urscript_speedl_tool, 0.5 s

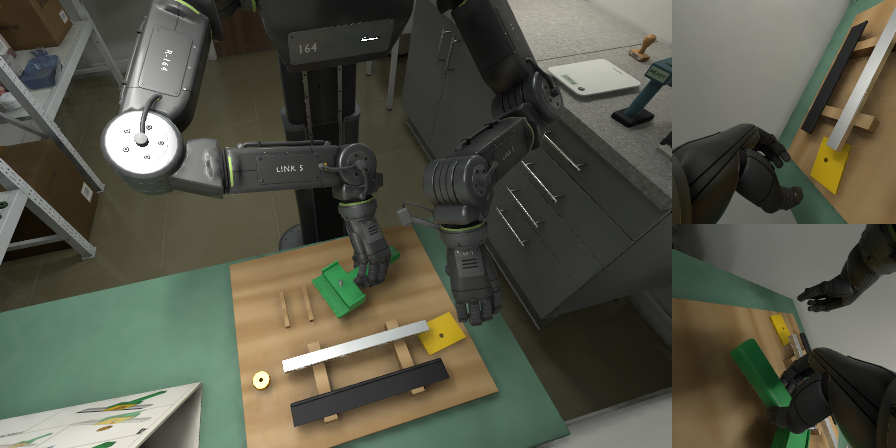R 41 555 319, -25 96 -17, 61 2 -79, 23, tips 12 22 104, 17 57 105, 4 57 105, -10 57 103, -23 53 92. L 190 510 235, 25 97 0, -1 0 100, 32, tips 12 -17 104, 18 -62 105, 3 -62 105, -10 -62 102, -23 -64 92. Base. Camera 613, -2 79 61, 100 2 0

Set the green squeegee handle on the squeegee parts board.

speedl(in_tool([0.005, 0.001, 0.013, 0.01, 0.00, 0.02]), a=5) # right
rq_move(231) # right
set_thumb([0.000, 0.000, 0.000]) # right
set_index([0.000, 0.000, 0.000]) # right
set_middle([0.000, 0.000, 0.000]) # right
set_ring([0.000, 0.000, 0.000]) # right
set_little([0.000, 0.000, 0.000]) # right
speedl(in_tool([0.000, 0.000, 0.000, 0.00, 0.00, 0.00]), a=5) # left
rq_move(153) # left
set_thumb([0.000, 0.000, 0.000]) # left
set_index([0.000, 0.000, 0.000]) # left
set_middle([0.000, 0.000, 0.000]) # left
set_ring([0.000, 0.000, 0.000]) # left
set_little([0.000, 0.000, 0.000]) # left
set_base([0.000, 0.000, 0.000])
